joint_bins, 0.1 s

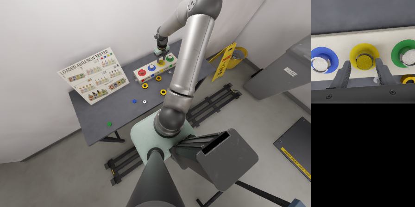R joints 52 46 31 100 -33 43 -5, 505 -261 94, 1 0 -100, 1 -100 0, 47. Torso joints 534. Base. Camera -19 120 754, 31 -20 -93, -53 -85 0

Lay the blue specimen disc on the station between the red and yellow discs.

126 121 129 138 130 125 132 109 128 128 128 128
